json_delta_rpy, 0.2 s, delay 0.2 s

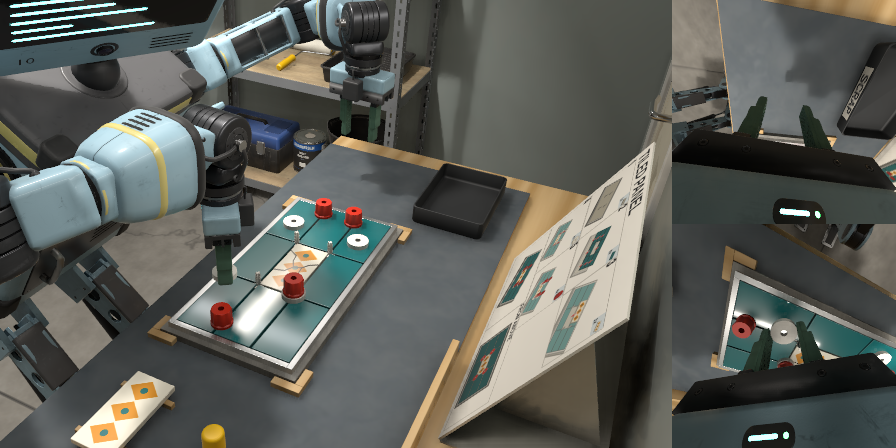R 420 -93 85, 0 0 -100, -60 80 0, 35. L 433 347 121, 1 1 -100, 100 -8 1, 47. Base. Camera 874 -708 666, -34 76 -55, 90 44 4

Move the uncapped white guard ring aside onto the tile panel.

{"right": {"position": {"x": 0.1, "y": -0.3, "z": -7.8}, "grip": 0.22}}
